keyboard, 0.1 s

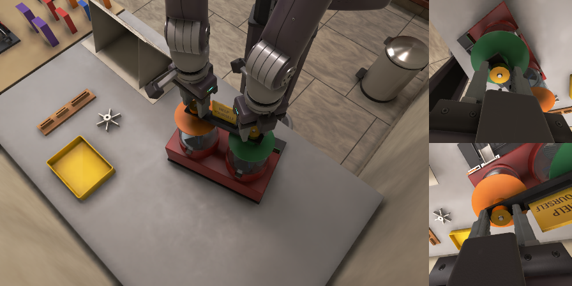R -47 583 381, 0 100 1, 74 0 -67, 39. L 87 583 312, 0 100 0, -95 0 -30, 39. Base. Camera 1667, 0 90 43, 100 0 0

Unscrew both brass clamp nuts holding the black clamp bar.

R> w1 e2 z6 L> e2
